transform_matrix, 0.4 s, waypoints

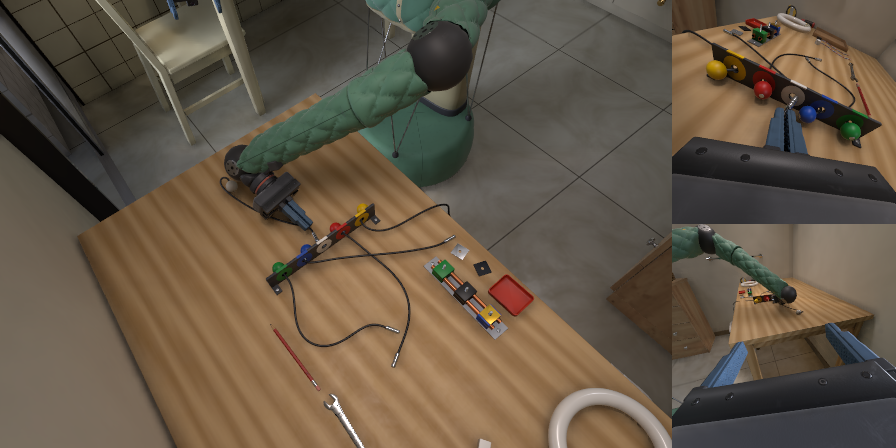R 680 -248 948, 35 92 -15, 93 -32 18, 110. L 861 410 785, -10 93 -35, 98 14 10, 4. Camera 1080 892 1642, -27 -43 -86, -74 66 -10
right matrix: -0.119 0.930 0.347 0.680 0.207 -0.319 0.925 -0.248 0.971 0.182 -0.154 0.948; gripper: 0.110
left matrix: -0.145 0.985 -0.097 0.861 0.336 0.141 0.931 0.410 0.931 0.102 -0.351 0.785; gripper: 0.004

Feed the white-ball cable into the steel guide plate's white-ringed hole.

right matrix: -0.119 0.931 0.346 0.681 0.208 -0.318 0.925 -0.248 0.971 0.182 -0.156 0.948
left matrix: -0.145 0.985 -0.099 0.854 0.335 0.143 0.931 0.412 0.931 0.102 -0.350 0.780; gripper: 0.000
